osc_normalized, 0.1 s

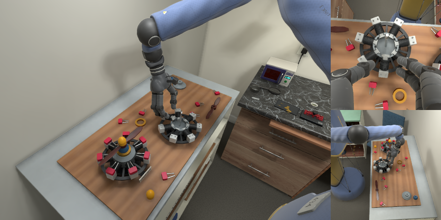R 691 -172 120, -34 -7 -94, -23 97 1, 52, tips 0 -38 177, 15 36 178, -15 37 178. Base. Camera 249 268 672, 54 -51 -66, -66 -75 4

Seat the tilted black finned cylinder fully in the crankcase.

[0.033, 0.003, -0.016, -0.004, 0.011, -0.020, 0.31, 0.000, 0.000, 0.000, 0.000, 0.000, 0.000, 0.000, 0.000, 0.000, 0.000, 0.000, 0.000]
